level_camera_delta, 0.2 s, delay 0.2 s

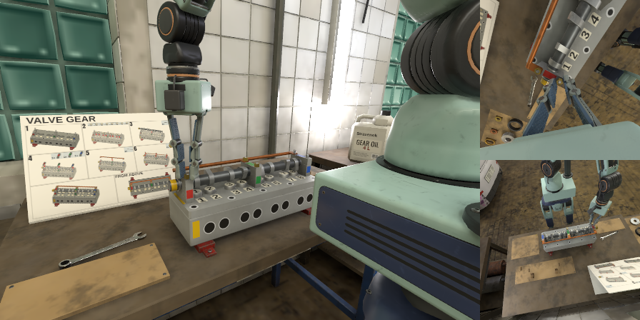R -112 161 503, 0 100 0, 97 0 -23, 19. Base. Camera 1159, 1 27 96, 100 -2 0

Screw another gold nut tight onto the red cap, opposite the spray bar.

R500499500500392501500
